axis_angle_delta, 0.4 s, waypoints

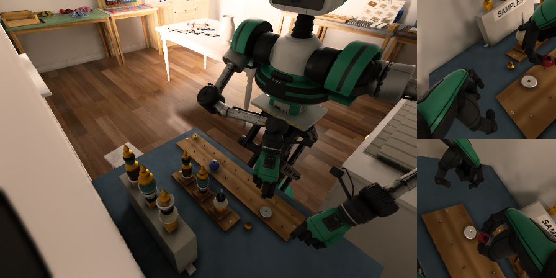R 358 191 96, -1 1 -100, 87 50 0, 22, tips 15 28 124, 23 65 125, 7 64 125, -10 42 57, -22 42 51. L 383 343 76, -4 -27 -96, -97 26 -3, 32, tips 16 -15 108, 16 -79 109, 7 -44 74, -10 -41 66, -21 -40 59. Base. Camera 797 381 702, -50 -56 -66, -75 66 1

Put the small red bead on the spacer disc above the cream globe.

right position: 7.3 -5.4 5.7; rotation: -0.02 0.00 -1.00 12.6; gripper: 0.7; thumb: 0.1 1.5 -0.4; index: -0.1 -0.5 -0.2; middle: 0.0 -0.7 -0.3; ring: -0.1 0.1 -0.1; little: 0.0 0.0 0.0
left position: 0.0 0.0 0.0; gripper: 3.2; thumb: 0.0 0.0 0.0; index: 0.0 0.0 0.0; middle: 0.0 0.0 0.0; ring: 0.0 0.0 0.0; little: 0.0 0.0 0.0
base: 0.0 0.0 0.0
